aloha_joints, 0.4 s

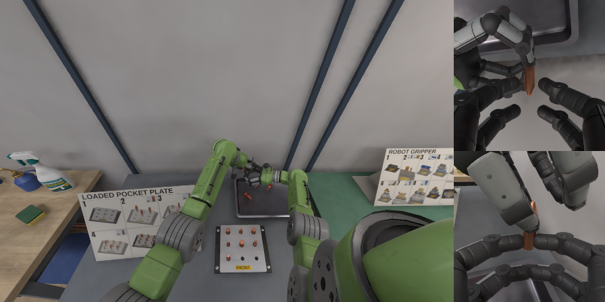R joints 33 4 55 17 107 -101 13, 609 -256 107, 56 78 -26, 82 -56 9, 7, tips 19 -12 130, 18 11 129, -18 6 129, -18 -6 129. L joints -35 31 37 34 37 -82 -64, 620 -256 166, 31 -50 -81, 57 78 -26, 19, tips 18 17 147, 18 -18 146, -18 -18 147, -18 18 146. Torso joints 784. Base. Camera 115 -25 776, 70 -19 -69, -27 -96 0
[-0.619, 0.542, 0.654, 0.600, 0.654, -1.431, -1.109, 0.15, 0.018, 0.017, 0.147, 0.018, -0.018, 0.146, -0.018, -0.018, 0.147, -0.018, 0.018, 0.146, 0.583, 0.067, 0.954, 0.300, 1.875, -1.771, 0.220, 0.05, 0.019, -0.012, 0.130, 0.018, 0.011, 0.129, -0.018, 0.006, 0.129, -0.018, -0.006, 0.129, 0.784, 0.000, 0.000, 0.000]

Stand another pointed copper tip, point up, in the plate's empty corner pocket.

[-0.622, 0.551, 0.637, 0.594, 0.646, -1.412, -1.115, 0.04, 0.019, 0.009, 0.147, 0.018, -0.012, 0.146, -0.018, -0.009, 0.147, -0.018, 0.011, 0.146, 0.583, 0.069, 0.953, 0.300, 1.875, -1.772, 0.221, 0.00, 0.019, -0.004, 0.125, 0.018, 0.000, 0.124, -0.018, -0.004, 0.123, -0.018, 0.004, 0.123, 0.784, 0.000, 0.000, 0.000]
